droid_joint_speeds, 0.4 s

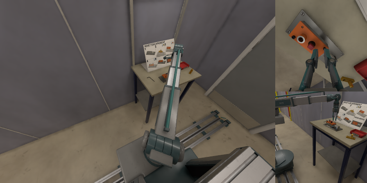R joints 44 98 162 162 0 -98 -93, 609 -537 947, 0 0 -100, 75 -66 0, 15. Torso joints 573. Base. Camera 24 137 1558, 58 -27 -77, -43 -90 0

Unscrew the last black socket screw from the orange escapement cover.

[-0.06, 0.02, -0.055, -0.055, 0.00, -0.02, 2.12, 0.84, 0.000, 0.000, 0.000, 0.000]
